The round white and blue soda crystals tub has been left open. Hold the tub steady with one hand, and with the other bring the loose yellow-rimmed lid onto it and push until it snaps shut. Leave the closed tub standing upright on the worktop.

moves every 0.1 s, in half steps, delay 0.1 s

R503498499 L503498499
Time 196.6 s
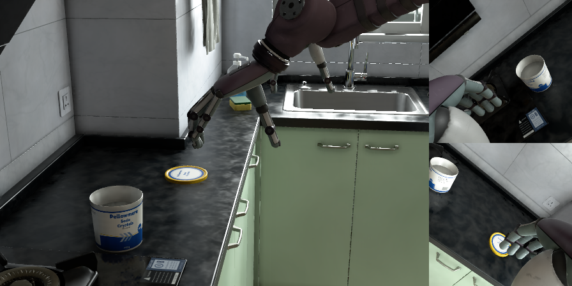C518 R552584600500600500401500515114t515476637i521609641m504609641r487610636l472611618e665498608 L510584502500600500599500485114t515524637i521391641m504391641r487390636l472389618e618500464

Rt500499500i500502499
Rt500493496i500509495m500505497r500502499l500501500
Rt500485491i500516490m500513492r500510495l499506497
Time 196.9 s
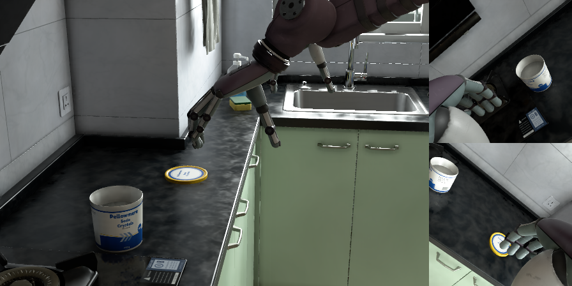C518 R552584600500600500401500515114t515475637i521610640m504610640r487610636l472611618e665498608 L510584502500600500599500485114t515524637i521391641m504391641r487390636l472389618e618500464

Rt500481487i500515489m500520486r500515490l498513491
Rt500484487i500515488m500514489r500516488l498517487
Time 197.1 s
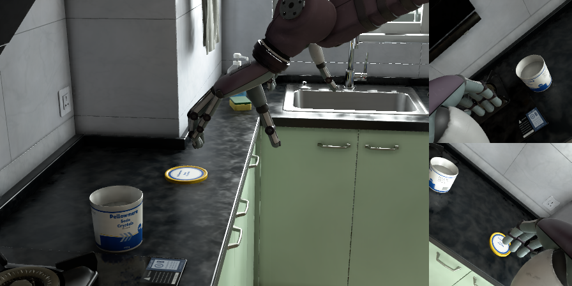C518 R552584600500600500401500515114t515465631i521621634m504618635r487616633l471614616e665498608 L510584502500600500599500485114t515524637i521391641m504391641r487390636l472389618e618500464

Ri500510492m500512491l498517486
Rr500509493
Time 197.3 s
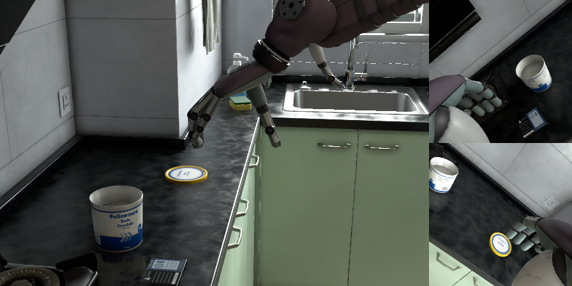C518 R552584600500600500401500515114t515454623i521629626m504628627r487626625l470626607e665498608 L510584502500600500599500485114t515524637i521391641m504391641r487390636l472389618e618500464

Rr500506495
Ri500499501m500499501r500502499l500499501
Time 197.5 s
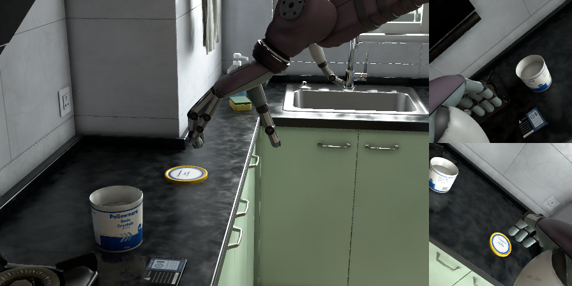C518 R552584600500600500401500515114t515452621i521633624m504633624r487631621l469633601e665498608 L510584502500600500599500485114t515524637i521391641m504391641r487390636l472389618e618500464

R490506505500498500500t500509508i500488510m500487510r500488509l502489510 L492506502506496501500
R474514512500496500500t500511510r500488510 L476518504516492505500
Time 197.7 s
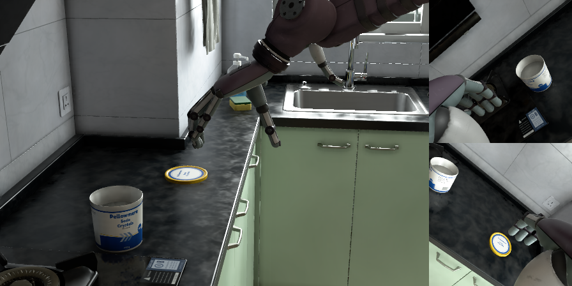C518 R552584600500600500401500515114t515452621i521633624m504632625r487632620l469632602e665498608 L510584502500600500599500485114t515524637i521391641m504391641r487390636l472389618e618500464

R449528523500492500500i500487509m500487509r500488509l502489509 L459532506528486508500
R426538533499490502500t500505504i500494504m500495504r500496503l501496503 L446542507536482510500
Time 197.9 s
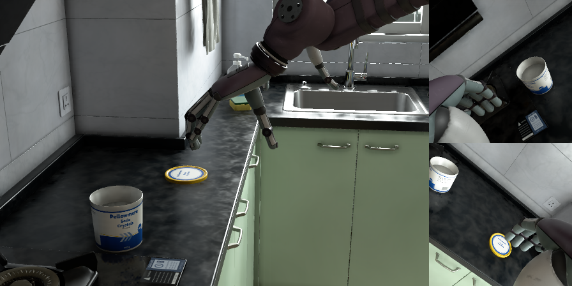C518 R549585601500600500401500513114t515461629i521623633m504622633r487622629l471623610e664498609 L508585503499600504599502488114t515524637i521391641m504391641r487390636l472389618e617500464

R411548539499488502500i500495503m500495503r500495503l501495503 L441548509540478510500
R398552546499486502500t500504502i500497502l500497502 L438552509543476510500
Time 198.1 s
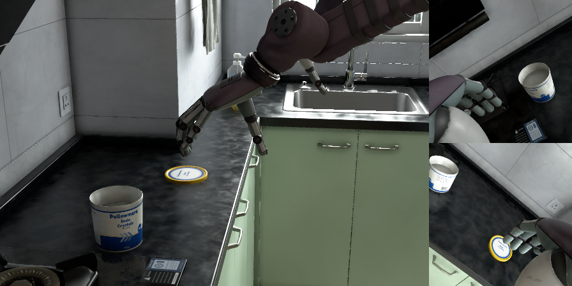C518 R543588604500600500401500510114t515464631i521619635m504618636r487619631l471620612e658498610 L503589504496599514600505493114t515524637i521391641m504391640r487390636l472389618e614501465

R397554547499486502500t500502501i500497501 L440552510543478510500
R399552547499486502500t500506502i500493502m500496501 L444548511540480510500
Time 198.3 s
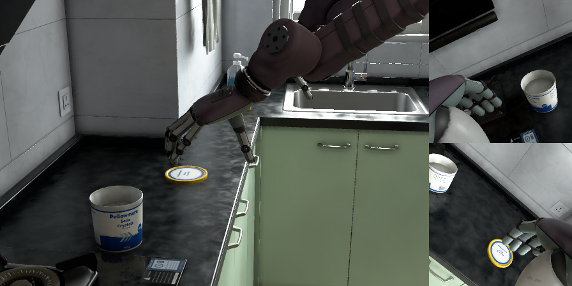C518 R535593607500600499400500506114t515466632i521616637m504616637r487616632l471617614e649499612 L497593505492597525600508500114t515524637i521391641m504391640r487390636l472389618e611502467

R403552544499486502500t500503501i500500501m500500501 L447544510540480510500
R400552545498486503500t500505502i500498501m500499500 L443540510539478512500
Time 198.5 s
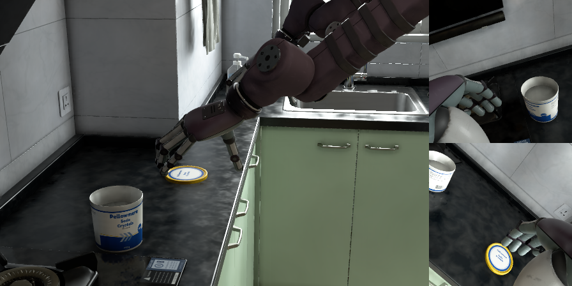C518 R527597611501600499400501503114t515469633i521613638m504614637r487616632l471617614e640502613 L493597507489593535599509507114t515524637i521391641m504391640r487390636l472389618e606503472

R395554546498486503500t500498500i500503500m500502500 L439542508541476513500
R391556549498486503500t500499500i500501499 L437548508541476513500
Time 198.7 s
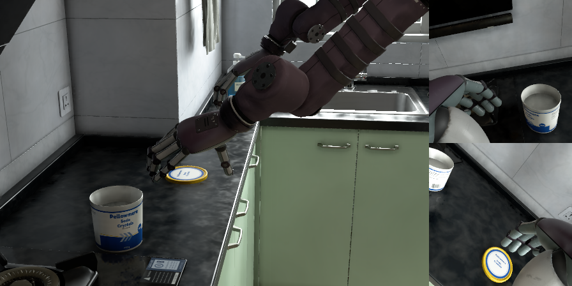C518 R519601614500600498400500499114t515471634i521614638m504614637r487616632l471617614e631505616 L488600508484588544598511514114t515524637i521391641m504391640r487390636l472389618e602504480

R388558549499486502500 L435552510542476511500
R388558549499486502500 L437554511542476511500
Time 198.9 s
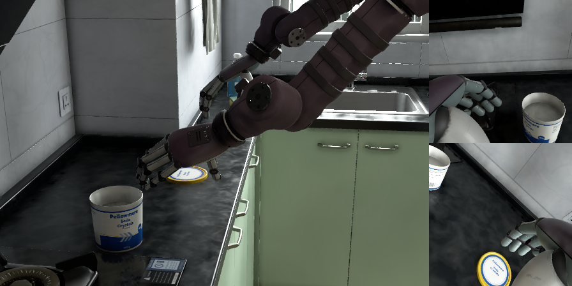C518 R510606618500600498400500495114t515469634i521615637m504616637r487616632l471617614e623510619 L483604510478582553597512521114t515524637i521391641m504391640r487390636l472389618e597507486

R391558549499484502500 L441558513544476513500
R391560549499484502500 L442560514544476513500
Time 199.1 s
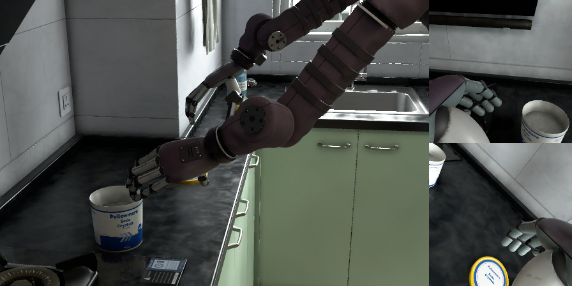C518 R501610622500600498400500491114t515470634i521615637m504616638r487616632l471617614e615518623 L477608511472575560595512528114t515524637i521391641m504391640r487390636l472389618e591512490

R398568546498484503500 L445562518544476513500
R410580541498486503500 L448566520545476511500
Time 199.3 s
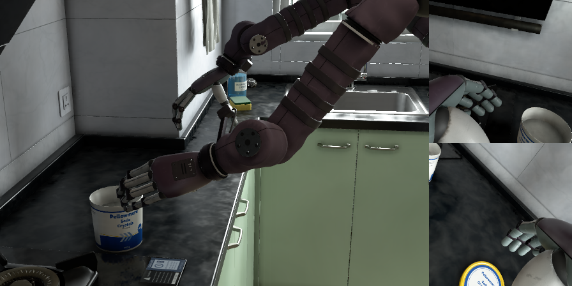C518 R492615626500600497401500486114t515470634i521615637m504616638r487616632l471617614e607527627 L472612513466566567593511536114t515524637i521391641m504391640r487390636l472389618e585517493

R428590534498486503500e430628523 L453568523545476511500
R451594524501488503500e445612518 L458572526545476511500
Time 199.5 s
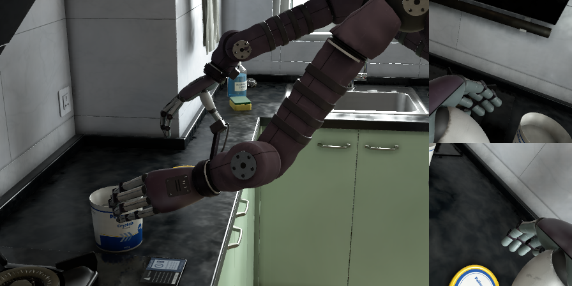C518 R485622629500600497402499482114t515470634i521615637m504616638r487616632l471617614e600537629 L467617515460557572590509543114t515524637i521391641m504391640r487390636l472389618e579523495

R469590516501490503500 L464572529542476511500
R484578507501492503500 L471568529539478509500
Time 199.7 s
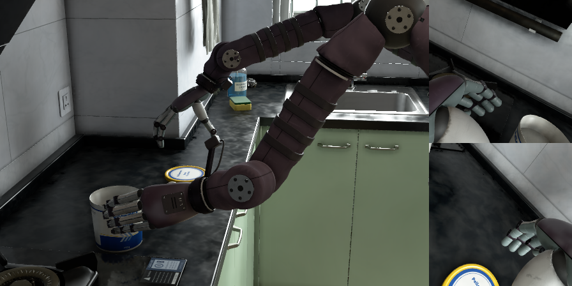C518 R481629631500600496402499478114t515470634i521615637m504616637r487616632l471617614e595546631 L464622517454547575587506549114t515524637i521391641m504391640r487390636l472389618e574530497

R493562503499494502500 L480558525533482508500
R498538499 L490538517522488506500
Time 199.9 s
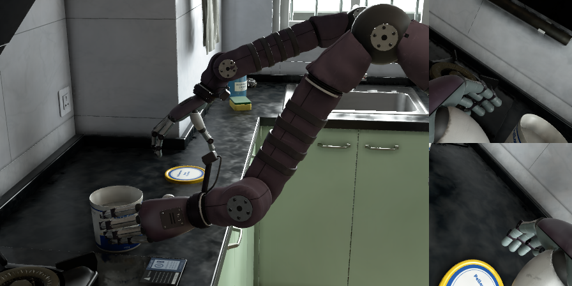C518 R479636632499600496403499476114t515470634i521615637m504616637r487616632l471617614e593552632 L461627520448537577584503555114t515524637i521391641m504391640r487390636l472389618e570537499

R501518498 Le486532515
hold
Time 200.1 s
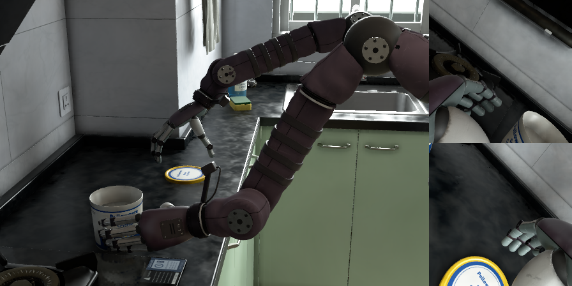C518 R479639632499600496403498475114t515470634i521615637m504616638r487616632l471617614e592555633 L460630521445532577582501558114t515524637i521391641m504391640r487390636l472389618e567542500

hold
L501498498
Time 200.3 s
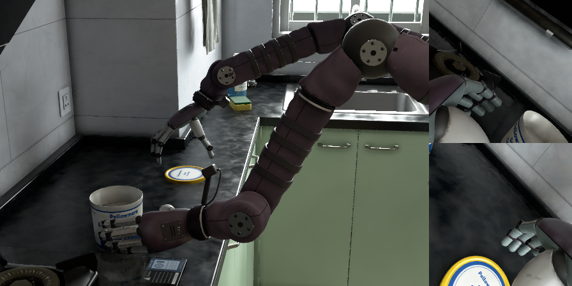C518 R479639632499600496403498475114t515470634i521615637m504616637r487616632l471617614e592556633 L460630521445531577581500558114t515524637i521391641m504391640r487390636l472389618e567543501

hold
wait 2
R504496498 L504496498
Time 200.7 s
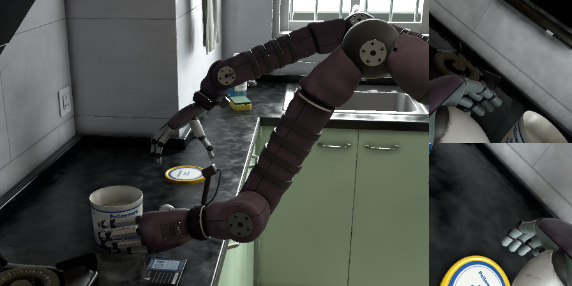C518 R479640632499600496403498475114t515470634i521615637m504616637r487616632l471617614e592556633 L459630521445531577581500558114t515524637i521391641m504391640r487390636l472389618e567544501

hold
R504496498
R504496498
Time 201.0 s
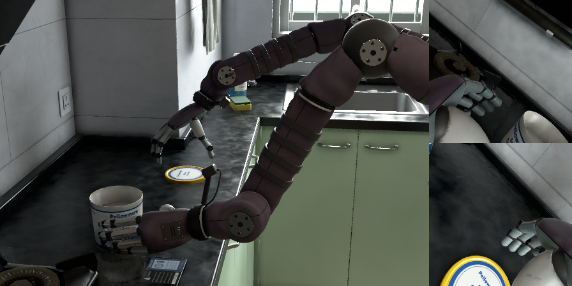C518 R479639631499600496403498475114t515470634i521615637m504616638r487616632l471617614e592555633 L460630521445531577581500558114t515524637i521391641m504391640r487390636l472389618e567543501

hold
hold
R504510498 L490504513
